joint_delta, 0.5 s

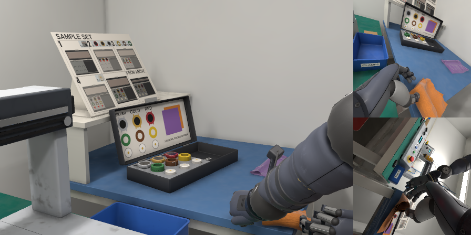R joints 9 -6 -87 76 -87 -62 17, 357 193 29, 97 -22 -7, 23 96 13, 23, tips 15 28 124, 24 66 125, 6 66 125, -10 41 66, -21 39 59. L joints 41 73 -85 104 28 6 106, 462 237 39, 4 -82 -57, -99 -13 12, 35, tips 15 -22 124, 24 -72 125, 6 -72 125, -10 -41 65, -22 -39 59. Torso joints 766. Base. Camera 27 961 432, 69 -70 -20, -71 -70 0

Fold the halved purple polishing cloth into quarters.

R471511493534479466592509t500495500i500505500m500504500r500499500l500500501 L847528183563478408573504t500502500i500498500m500498500r500501501l500500500 B500500500
